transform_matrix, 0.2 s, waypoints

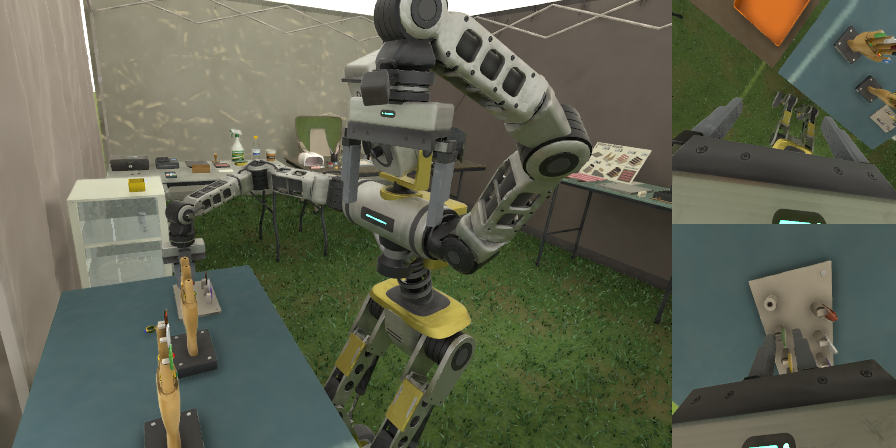R 462 -400 51, 0 0 -100, -99 15 0, 25. L 390 330 478, 0 0 -100, 28 -96 0, 110. Base. Camera 716 672 612, -55 -76 -33, -82 57 5
right matrix: -0.150 -0.989 0.004 0.462 -0.989 0.150 -0.002 -0.400 0.002 -0.005 -1.000 0.051; gripper: 0.025
left matrix: 0.960 0.278 0.004 0.390 0.278 -0.960 -0.001 0.330 0.003 0.002 -1.000 0.478; gripper: 0.110
base: 0.000 0.000 0.000

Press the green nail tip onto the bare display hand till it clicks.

right matrix: -0.150 -0.989 0.004 0.462 -0.989 0.150 -0.002 -0.400 0.002 -0.005 -1.000 0.052; gripper: 0.006
left matrix: 0.961 0.278 0.004 0.389 0.278 -0.961 -0.001 0.330 0.003 0.002 -1.000 0.478
